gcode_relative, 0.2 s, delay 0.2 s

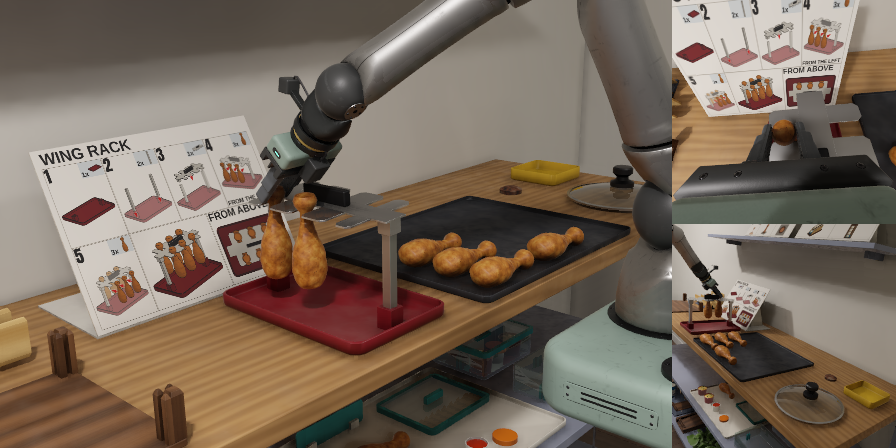R 531 318 195, 68 0 -73, 1 -100 0, 33. Camera -421 1143 514, 68 -68 -29, -71 -70 -3

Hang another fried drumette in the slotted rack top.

G91 G1 X0.0 Y0.5 Z-0.1 A0.0 B0.0 C0.0 S42.9
